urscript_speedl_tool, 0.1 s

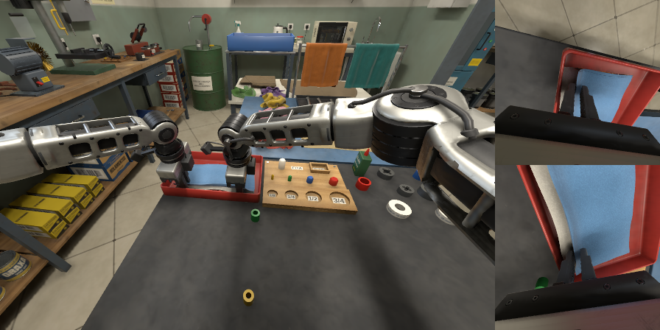R -23 404 398, 2 98 18, 10 -18 98, 12. L -193 405 415, 1 98 17, 10 -18 98, 11. Base. Head 0 39. Camera 437, 0 63 78, 100 0 0

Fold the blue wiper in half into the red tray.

speedl(in_tool([0.000, 0.007, -0.004, 0.04, 0.00, 0.00]), a=5) # right
rq_move(214) # right
speedl(in_tool([0.003, 0.003, -0.011, 0.00, 0.00, 0.00]), a=5) # left
rq_move(216) # left
set_base([0.000, 0.000, 0.00])
set_head([0.00, 0.00])
